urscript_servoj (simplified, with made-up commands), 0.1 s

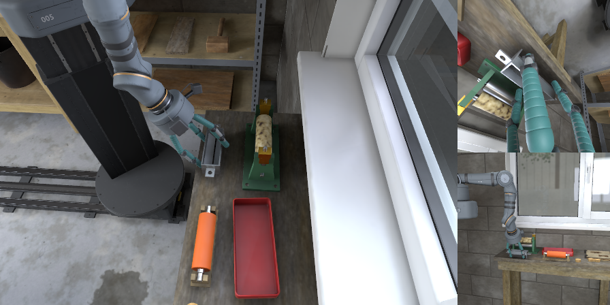R joints -91 107 80 105 110 38 -109, 438 188 28, 31 39 -87, -54 -68 -50, 90. Torso joints 909. Camera 885 -26 702, -49 30 -82, 56 83 -2
servoj([-1.5887, 1.8759, 1.4022, 1.8370, 1.9260, 0.6568, -1.9058])
rq_move(76)
set_torso([0.909])

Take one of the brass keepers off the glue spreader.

servoj([-1.5914, 1.8830, 1.3917, 1.8482, 1.9229, 0.6569, -1.9078])
